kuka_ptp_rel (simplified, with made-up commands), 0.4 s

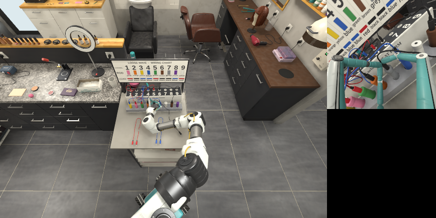R joints 43 53 -85 92 -15 -84 -80, 646 -482 1006, 65 -69 -31, -45 -3 -89, 4, tips 0 -5 167, 14 -2 168, -7 -1 166. Torso joints 534. Base. Head -42 57. Camera 19 -47 2045, 40 -36 -84, -66 -75 0

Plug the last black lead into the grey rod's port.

PTP_REL {A1 0.28, A2 0.44, A3 0.32, A4 1.11, A5 0.24, A6 -0.54, A7 -0.67}
GRIP(8.7)
SET_base({forward -0.2, left -0.3, turn_left 0.00})
